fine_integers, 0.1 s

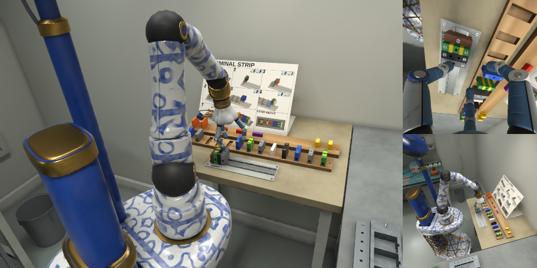R 420 144 81, 9 -9 -99, 99 11 8, 69, tips 0 -43 147, 37 22 147, -36 21 146. Base. Camera -259 -495 675, 56 65 -51, 72 -68 -9
41983,14411,8101,20087,22461,-12,6852,0,-4267,14680,3700,2180,14703,-3561,2065,14649,0,0,0

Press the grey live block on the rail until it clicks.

42486,14609,7071,19922,23626,712,6867,0,-4288,14680,3685,2157,14621,-3614,2092,14655,14,-5,0
